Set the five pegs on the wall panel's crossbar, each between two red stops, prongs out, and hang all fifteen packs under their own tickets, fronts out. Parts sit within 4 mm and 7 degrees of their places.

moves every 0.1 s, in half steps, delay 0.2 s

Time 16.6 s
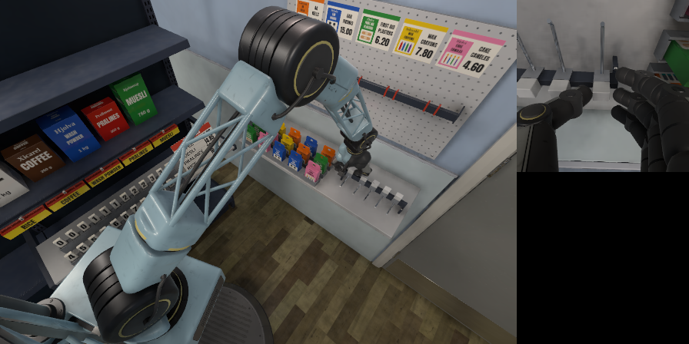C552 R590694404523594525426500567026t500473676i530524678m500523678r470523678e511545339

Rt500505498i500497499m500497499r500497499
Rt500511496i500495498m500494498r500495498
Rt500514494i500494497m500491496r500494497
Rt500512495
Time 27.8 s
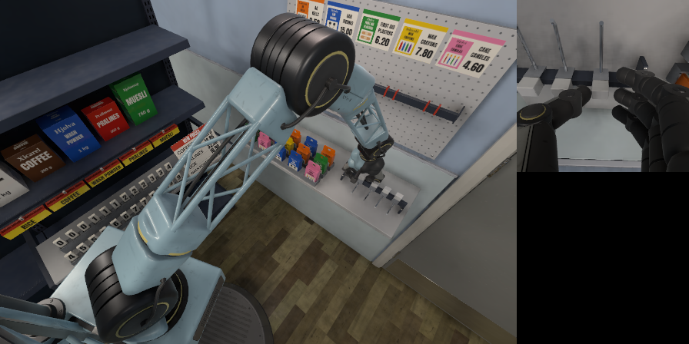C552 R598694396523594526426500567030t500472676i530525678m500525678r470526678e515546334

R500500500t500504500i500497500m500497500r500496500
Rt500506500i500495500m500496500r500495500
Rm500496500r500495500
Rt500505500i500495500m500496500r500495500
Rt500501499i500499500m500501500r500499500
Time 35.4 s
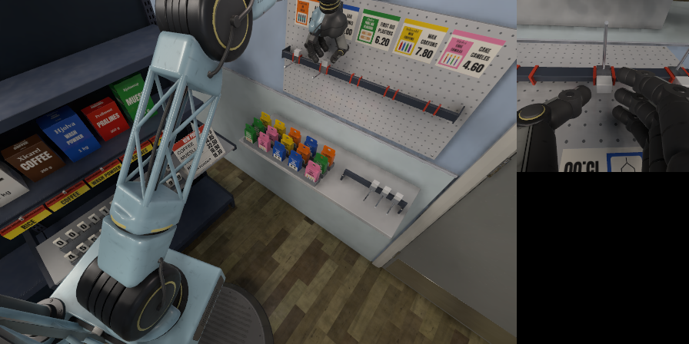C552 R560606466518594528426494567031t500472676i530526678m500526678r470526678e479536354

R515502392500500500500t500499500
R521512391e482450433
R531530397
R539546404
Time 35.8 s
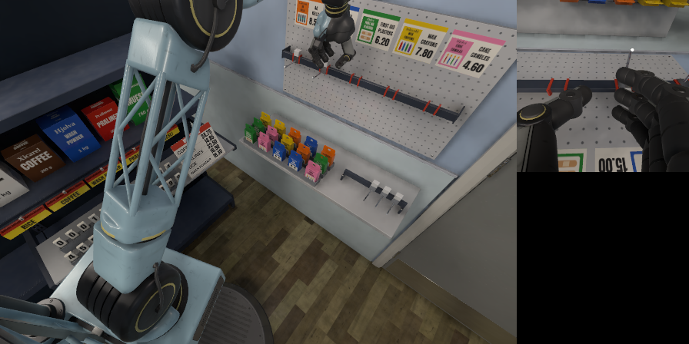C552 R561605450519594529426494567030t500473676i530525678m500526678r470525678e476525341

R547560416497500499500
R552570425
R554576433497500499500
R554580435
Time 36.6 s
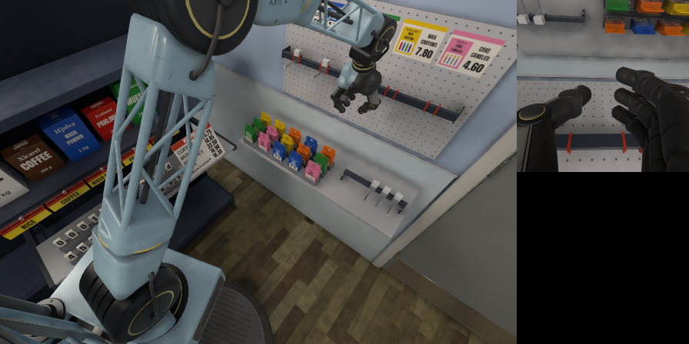C552 R579629417520594527426496567030t500472676i530525678m500526678r470525678e483521329

R555578436499500498500
R555578436
R555578436499500498500
R554580437499500498500e550530497
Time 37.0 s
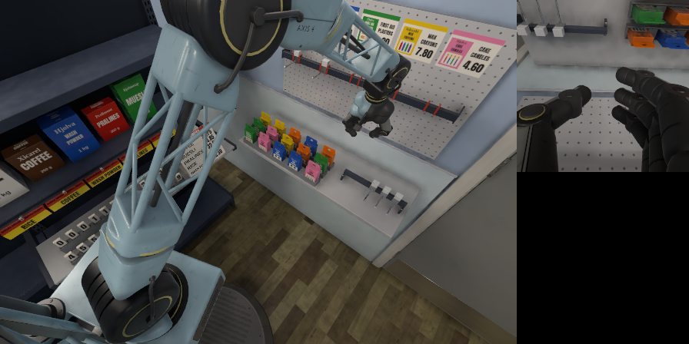C552 R590645404520594527426497567030t500472676i530525678m500526678r470525678e492525327

R552582438e550532497
R546586444498502496500e554536495
R538590456e555540495
R525590470499500498500e551540499
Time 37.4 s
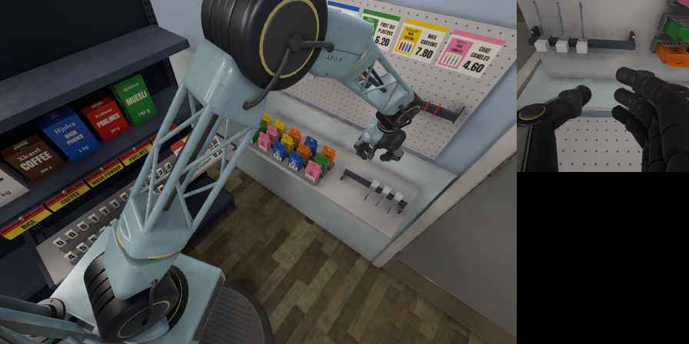C552 R600661391521594526426498567030t500472676i530525678m500526678r470525678e503531326

R510572488
R504550494
R499524498
hold
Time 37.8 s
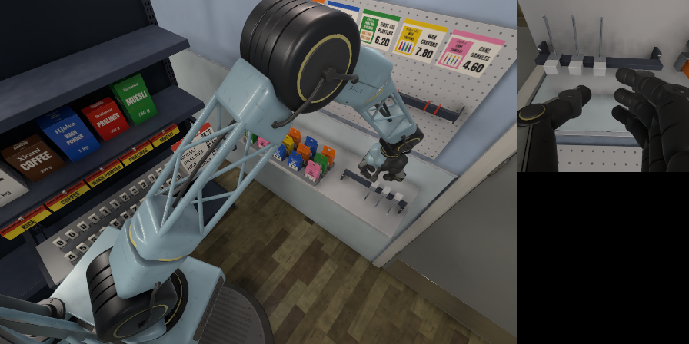C552 R606678385522594525426499567030t500472676i530525678m500526678r470525678e513538325

hold
hold
hold
R504512504
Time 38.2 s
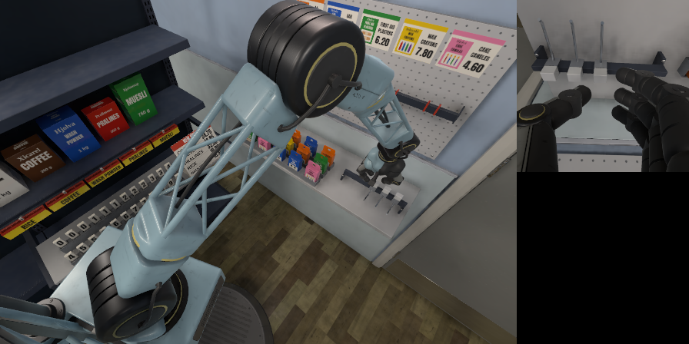C552 R606681384522594526426499567030t500472676i530525678m500526678r470525678e514540326

R508528507
R511542513
R511544513
R505534511
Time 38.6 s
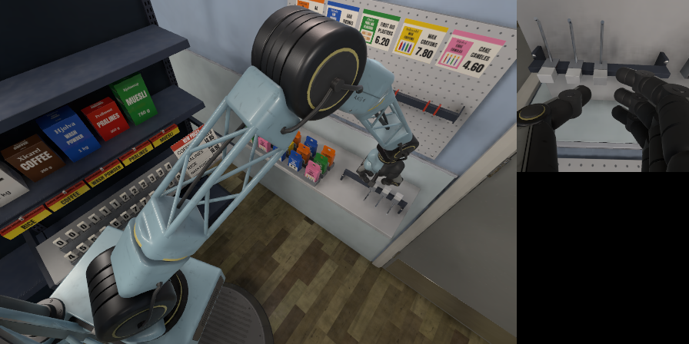C552 R607685385522594525426499567030t500472676i530525678m500526678r470525678e516542327

R502524508
R495516507
R492514506
R492512506
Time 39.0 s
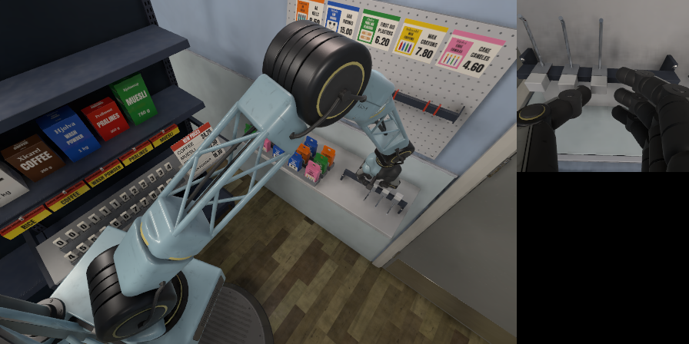C552 R608691387522594525426499567030t500472676i530525678m500526678r470525678e519547329

R494512505
R496508504
hold
hold
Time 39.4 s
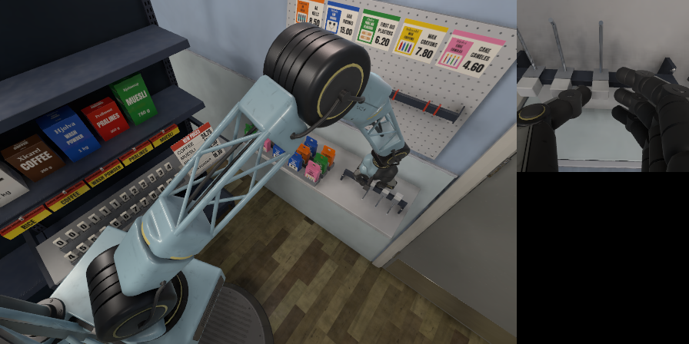C552 R607694389522594525426499567031t500472676i530525678m500526678r470525678e520548330

Rt500501500i500499500m500498500
Rt500505500i500495500m500495500r500496500
hold
Ri500495500m500495500
Rt500505500i500496500m500496500r500496500
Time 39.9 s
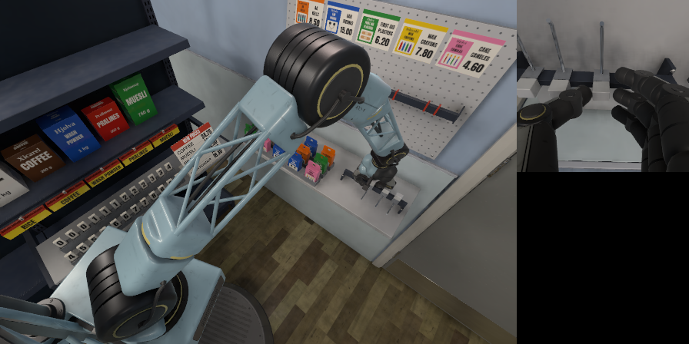C552 R607694389522594526426500567026t500474676i530523678m500523678r470524678e520548330

R498500501t500502499i500499499m500499499r500500501
Rt500508497i500497499m500496498r500497499
Rt500514495i500494498m500492497r500495498
Rt500515494i500494498m500490497r500493497
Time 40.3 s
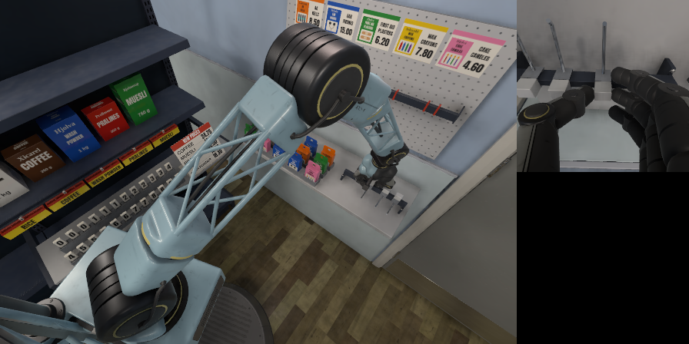C552 R607694389522594526426499567021t500477676i530519677m500521678r470521678e520548330

Rt500514495i500494498m500488497r500494498
Rt500512496i500496499m500486496
Rt500510497
Rt500508497m500484495r500499500
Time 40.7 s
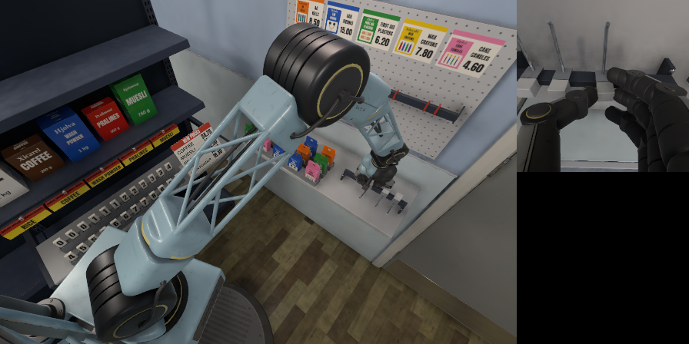C552 R607694389523594526426500567018t500482674i530513675m500524679r470514675e520548330

Rt500507498i500500501m500487497r500500501
R500490500t500505498i500502501m500488497r500501501
R500472500t500504499m500489497r500502501
R500450500t500503499i500503501m500490497r500502501
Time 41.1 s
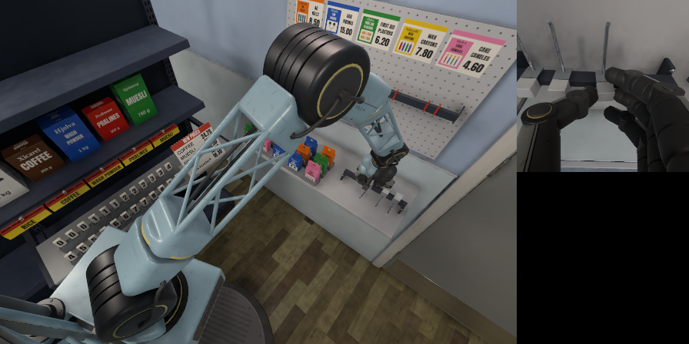C552 R607694389522594526426499567018t500482674i530511676m500524679r470513676e520548330

R500432500t500502500r500503501e469466496
R496416504t500501500i500502501m500491497
R488400517i500502501r500502501
R477392530t500501500m500492498r500502501
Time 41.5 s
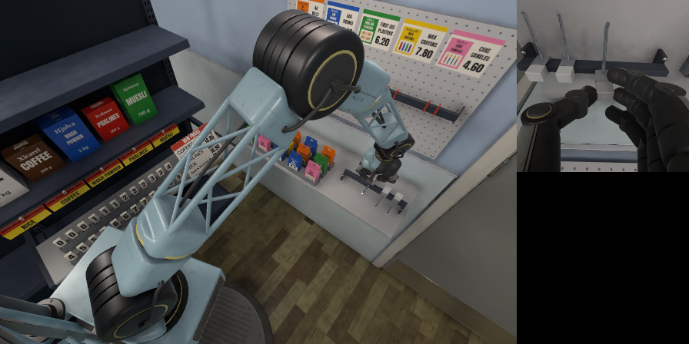C552 R607684389523594526426500567019t500480675i530514677m500523679r470516677e516543329

R467392541i500502500m500493498
R460398549
R459400552t500502499m500494498r500501500
R459398552e440468510
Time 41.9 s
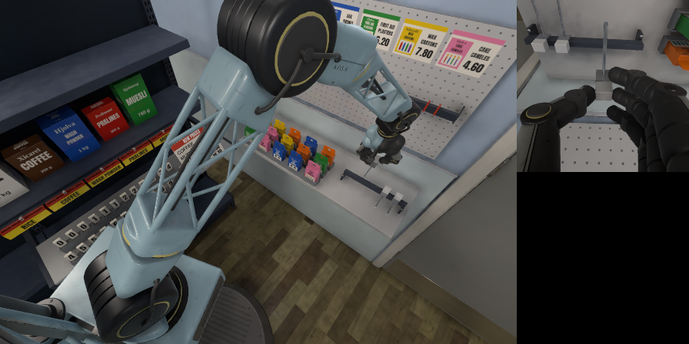C552 R602663395523594526426499567020t500478676i530516677m500522679r470517678e505534328

R459398552r500501500e443470511
R457400553t500504499m500493498
R459400552t500505498i500499500r500499500
R458400550t500506498m500492498
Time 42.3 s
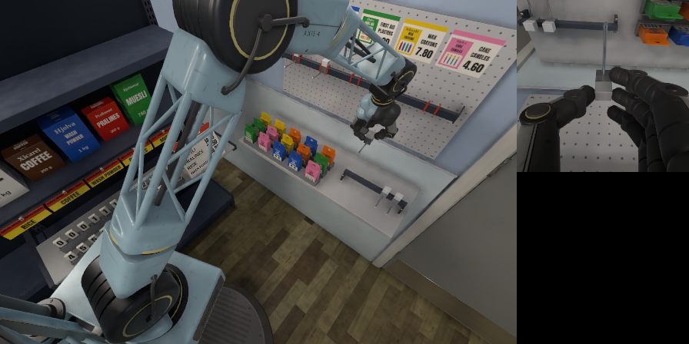C552 R593642406523594526426500567020t500478676i530516677m500522679r470518678e493527330

R459398552
R459400552i500499500r500499499
R462402553
R468408561
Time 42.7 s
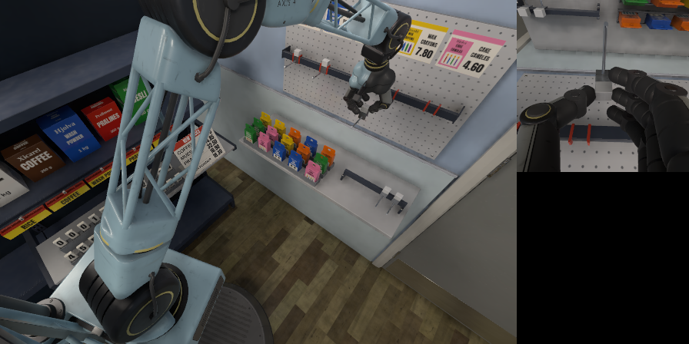C552 R585622416523594526426500567020t500479676i530515677m500522679r470517678e484522330

R479418578
R497440591
R514468600
R523488587
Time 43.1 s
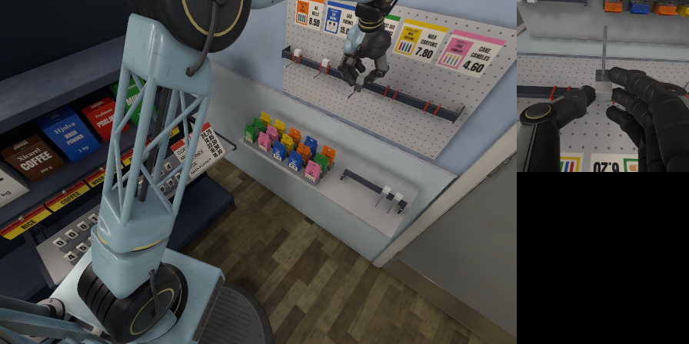C552 R580604430523594525426500567020t500479676i530515677m500522679r470517677e480522333

R523500564
R514502538
hold
hold
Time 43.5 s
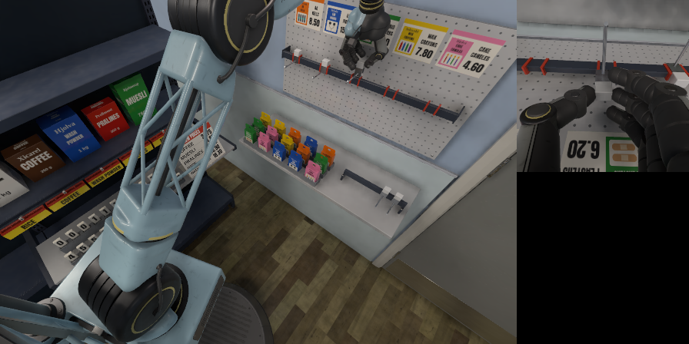C552 R584601445522594525426500567020t500479676i530515677m500522679r470517677e487533345

hold
R502500499
R502502499501500502500
R501506502502500504500
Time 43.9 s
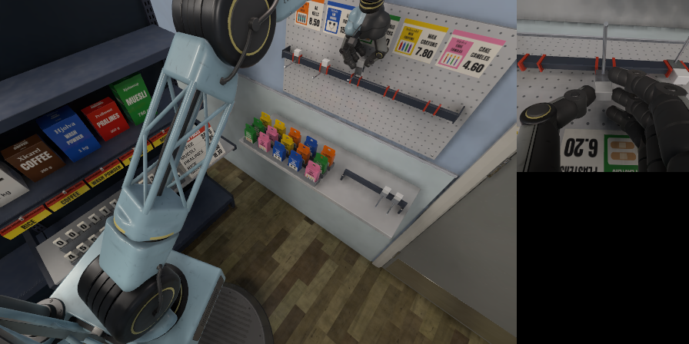C552 R584601446523594525426500567020t500479676i530515677m500522679r470517677e488534346

R499512503504502504500
R499518503504502504500e499504503
R498520501
R498526501
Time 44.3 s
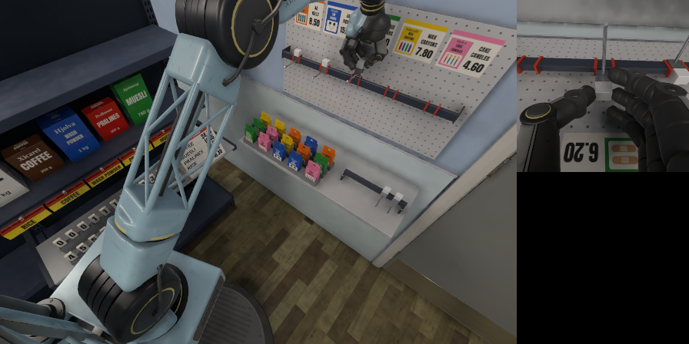C552 R584603447521594527427497568020t500479676i530515677m500522679r470517677e489535346

R500530500
R499532498
R500528500t500503499m500494498
R500516500t500501500m500498499
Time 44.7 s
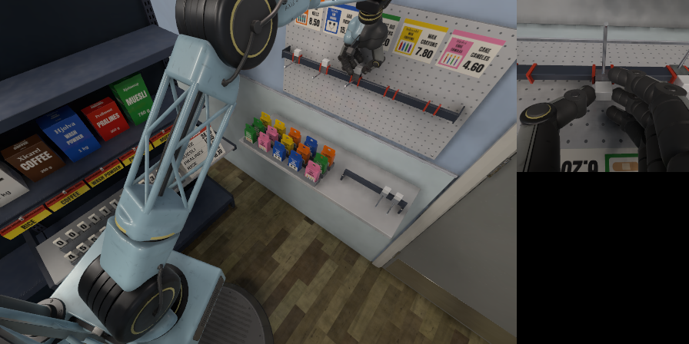C552 R584608447520594527427496568020t500479676i530515677m500522679r470517677e489535347

R500508500t500499500m500501500
Ri500501500r500501500
Rt500499500i500502500m500501500r500502500
Rt500499500m500501500
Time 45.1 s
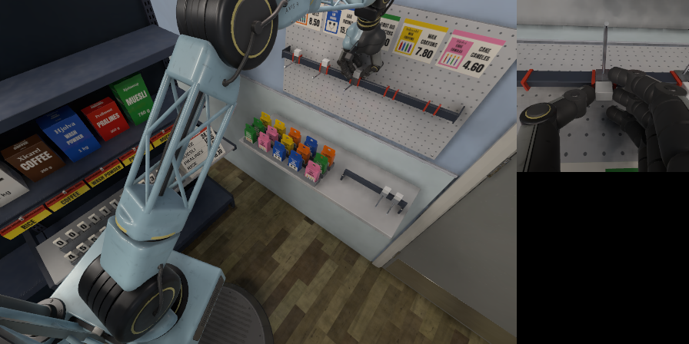C552 R584612447520594528427496568022t500478676i530515677m500523679r470517677e489535347

Rt500496500i500504500m500503500r500504500
Rt500494500i500508501m500504500r500506501
Rt500496500m500502499
Ri500506501r500504501
Rr500503501
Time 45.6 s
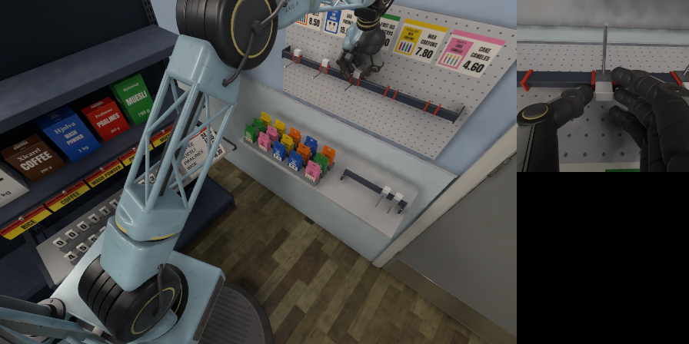C552 R584612447520594527427496568029t500474676i530521677m500526679r470522677e489535347

Ri500502500
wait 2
R498480496
R498462492
R496458473
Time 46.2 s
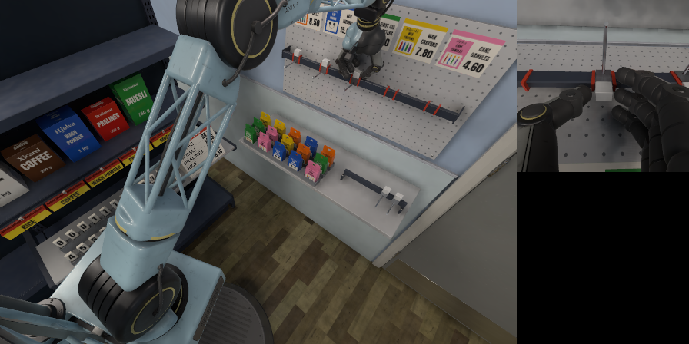C552 R584612447520594527427496568030t500473676i530525678m500526678r470525678e489535347

R495474451
R498490420
R503500398
R508516386
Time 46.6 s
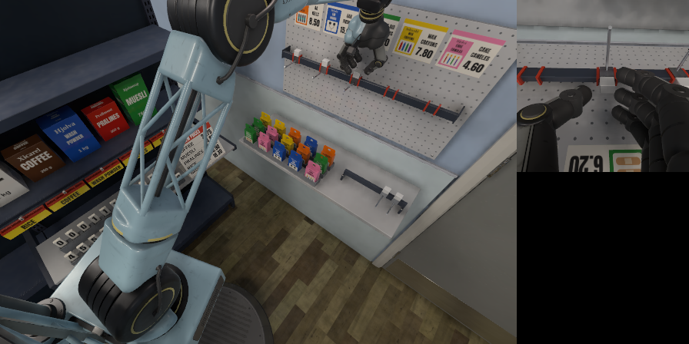C552 R583605442520594527427496568030t500473676i530525678m500526678r470525678e487531343

R518536388
R529560402
R538576416497500499500
R545588428
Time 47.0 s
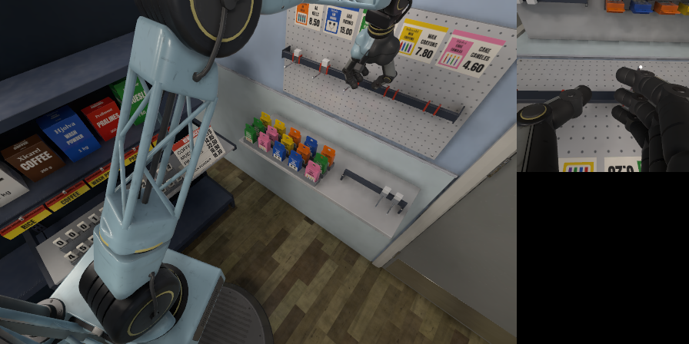C552 R584608421520594528427496568030t500473676i530525678m500526678r470525678e483521329

R546592436497500499500e533514499
R549594437
R548594440
R548594440499500498500
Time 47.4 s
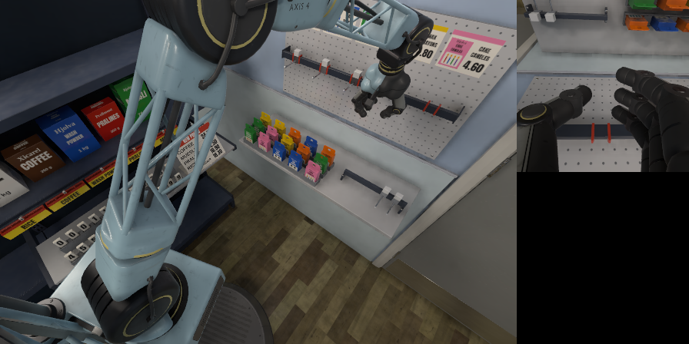C552 R593625405521594527427497568030t500473676i530525678m500526678r470525678e488522326

R547594438
R550594439499500498500
R550594439499500498500
R548596440498500496500
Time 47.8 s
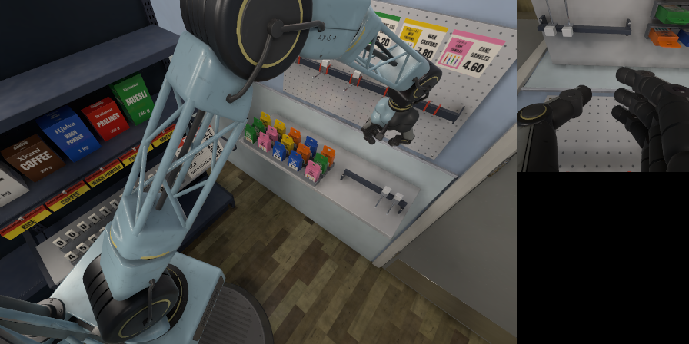C552 R602644393521594526426497568030t500473676i530525678m500526678r470525678e498527324

R542598445e555540495
R532602457e554544500
R523600470e552544501
R512580483e539536503
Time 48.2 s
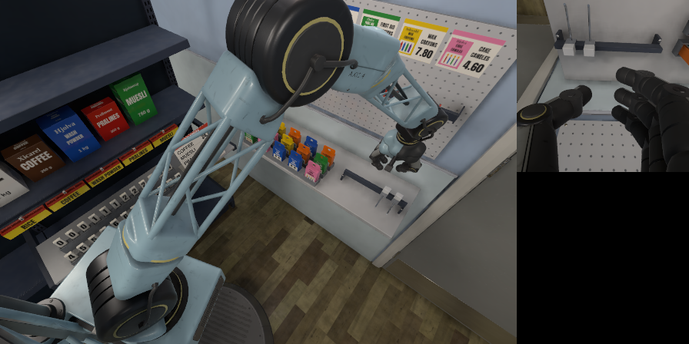C552 R612663381522594525426499567030t500473676i530525678m500526678r470525678e510534322

R505554493
R500526500
hold
hold
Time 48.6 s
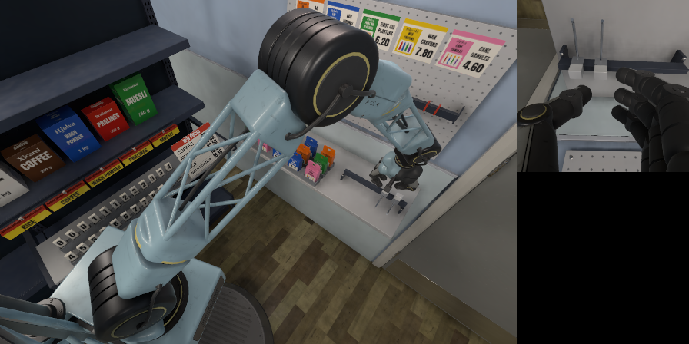C552 R615680377522594525426499568030t500473676i530525678m500526678r470525678e518542323

hold
hold
R502514504500498500500
R505528506
R510540511
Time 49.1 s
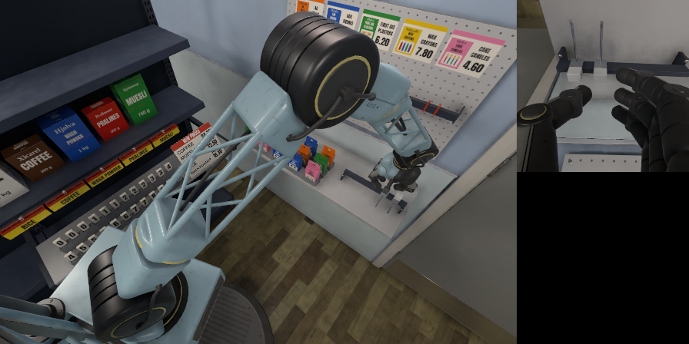C552 R615681377522594525426499568030t500473676i530525678m500526678r470525678e519542323

R511540513
R504534509
R499524507
R496516506
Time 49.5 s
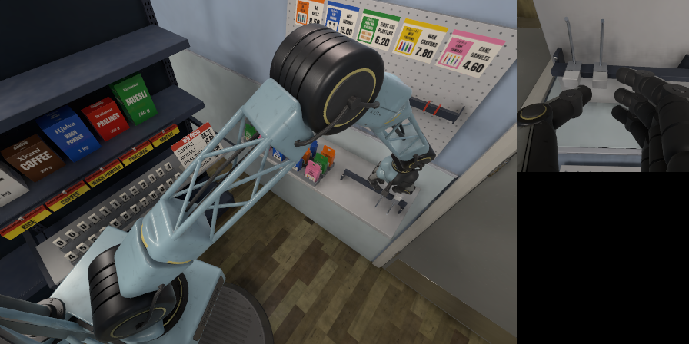C552 R616688379522594525426499567030t500473676i530525678m500526678r470525678e522547324

R493514508
R492514506
R492512506
hold
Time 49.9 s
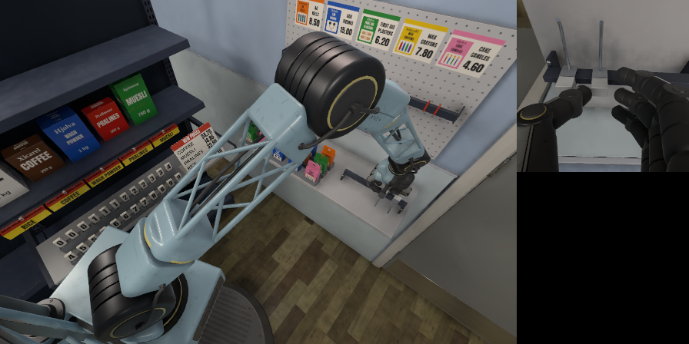C552 R616692380522594526426499567030t500473676i530525678m500526678r470525678e524549326

hold
hold
Rt500504500i500497500m500497500r500496500
R498500501t500506500i500495500m500495500r500495500
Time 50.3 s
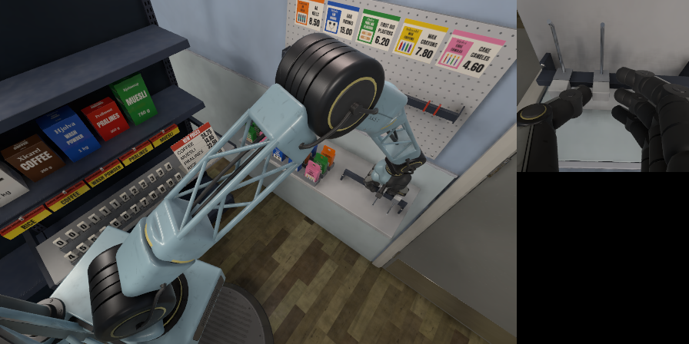C552 R615694381522594526426499567030t500473676i530525678m500526678r470525678e524550326

Rr500495500
Rt500505500i500495500m500495500r500496500
Rt500503499i500499500m500499500r500499500
Rt500509496i500497498m500495498r500496498
Rt500514494i500495498m500492497r500494498
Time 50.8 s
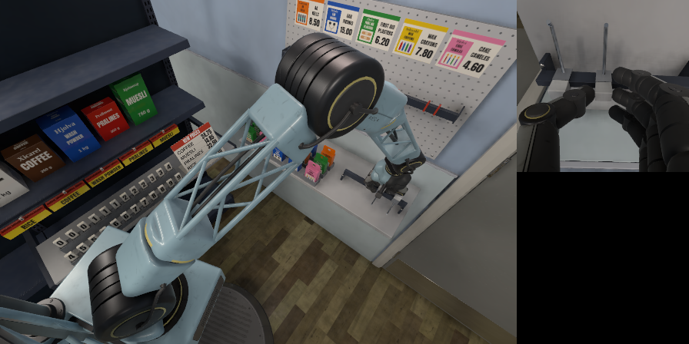C552 R615694381522594526426499567022t500477676i530521678m500522678r470520678e524550326

Rt500511495i500496498m500492497r500495498
Rt500510497i500496500m500490497r500496499
Rm500488496
Rt500508498i500498500
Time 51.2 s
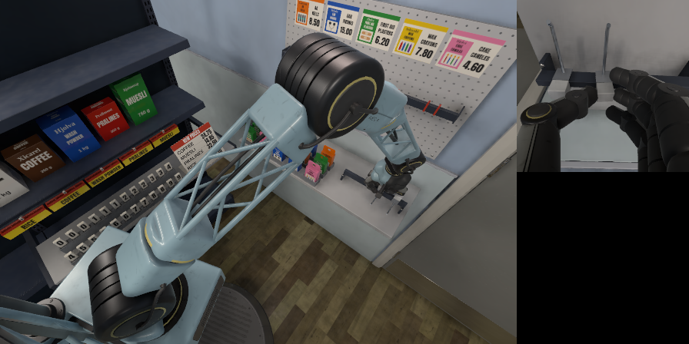C552 R615694381522594526426499567019t500482674i530516676m500524679r470515676e524550326

Rr500499500
Rt500506498m500490497
R500496500t500504499i500501501m500491498r500501501
R500480500t500503499i500502501r500502501
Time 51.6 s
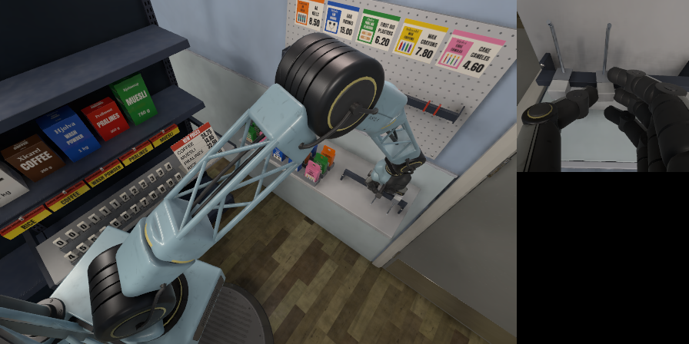C552 R615694381522594526426499567019t500482675i530514676m500524679r470513676e524550326

R500460500t500502500m500492498
R500438500t500501500i500502501r500502501
R498424501t500501500i500502501m500493498r500502501e465462497
R494404510t500501499i500503500m500494498
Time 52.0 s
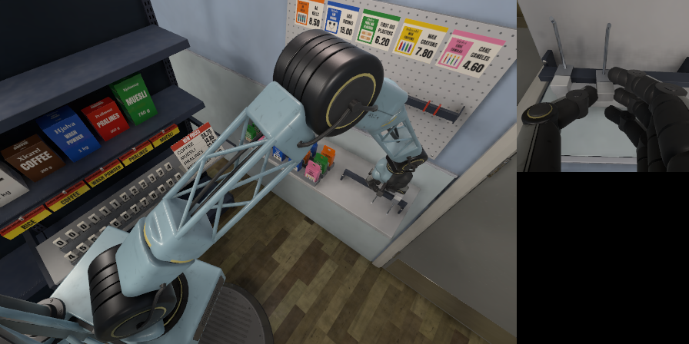C552 R615690381522594526426499567019t500481675i530515677m500524679r470514677e522548326

R487390520t500501499r500502500
R483382529i500502500m500495499r500502500
R478386536m500494498r500501500
R475386539t500505499i500499500m500493498r500499500
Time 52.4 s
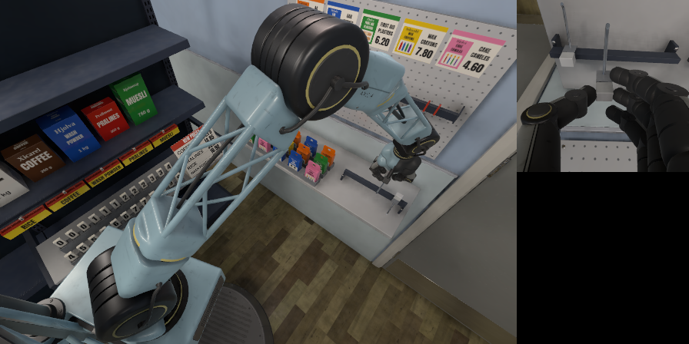C552 R614672383522594526426499567020t500479676i530518677m500523678r470516678e514539325

R473386540t500507497i500497499m500492497r500498499e445464507
R475386539t500508497r500497499
R475388539t500507498m500492498
R475388539r500499500
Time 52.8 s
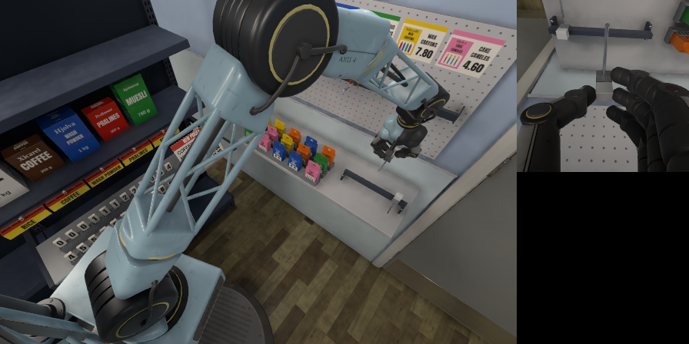C552 R609649390522594526426499567020t500479676i530518677m500523678r470516677e503530325

R475386539
R476386541t500505498
R478390545t500504499i500501500m500492498r500501500
R487398554t500503499m500493498
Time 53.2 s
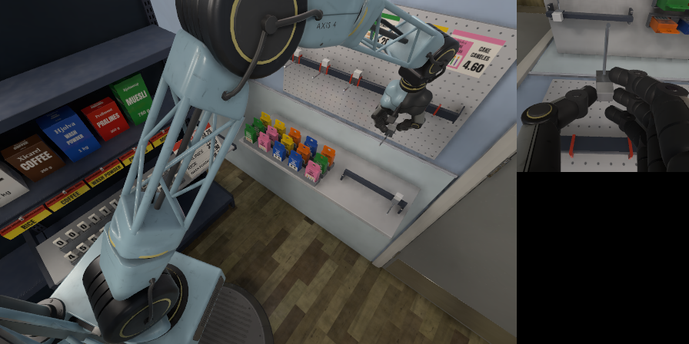C552 R604626398522594526426499567019t500481675i530516677m500523679r470515677e494525325

R499412570t500502500i500501501
R518440585i500501501
R534468590r500501501e540560563
R535490574t500502499m500494498e540560558
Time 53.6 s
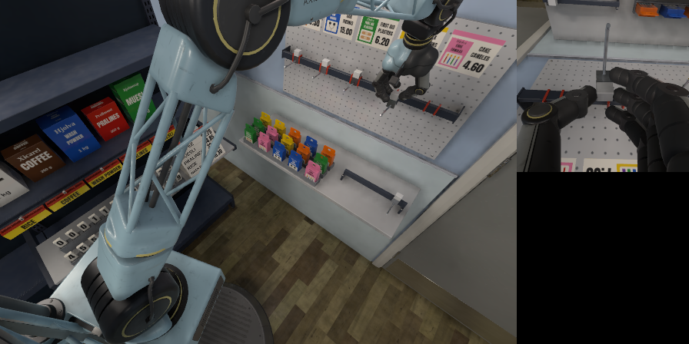C552 R602605409522594526426499567020t500480676i530517677m500523679r470515677e491524328

R526502552i500501500
R512502523t500502499m500495499r500501500
R506500508t500502499m500496499
hold
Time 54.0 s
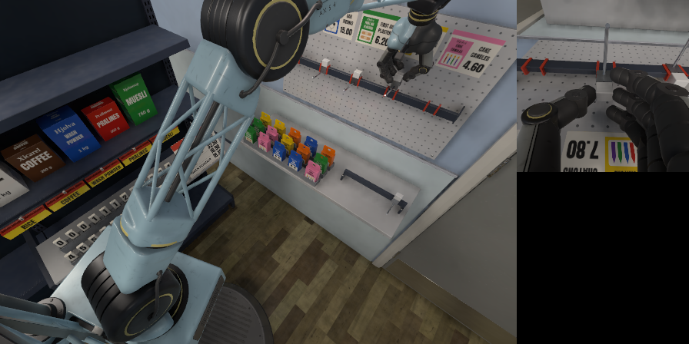C552 R608601424522594525426499567020t500479676i530517678m500523679r470517678e499535338

Rm500495498
Rt500503499m500494498
R499502498503500501500t500504499i500499500r500499500
R497510499504500503500t500505499
